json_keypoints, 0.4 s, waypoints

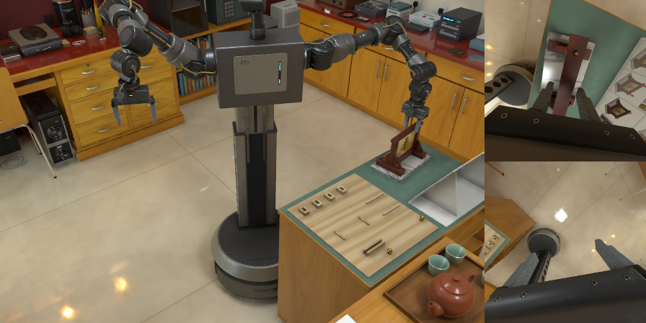R 421 -471 544, 0 0 -100, 0 -100 0, 110. L 93 712 192, 0 0 -100, 81 59 0, 44. Base. Camera 1785 -225 1332, -80 7 -59, 11 99 -3
{"right": {"points": [420.9, -471.4, 663.6, 420.9, -406.4, 543.6, 420.9, -536.4, 543.6]}, "left": {"points": [92.8, 712.1, 311.6, 118.5, 731.1, 191.6, 66.9, 693.1, 191.6]}, "base": [0.0, 0.0, 0.000]}

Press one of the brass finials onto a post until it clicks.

{"right": {"points": [420.9, -472.1, 663.8, 421.0, -407.1, 543.8, 420.9, -537.1, 543.7]}, "left": {"points": [97.1, 708.6, 330.8, 123.3, 727.4, 210.8, 71.3, 689.8, 210.7]}, "base": [0.0, 0.0, -0.001]}
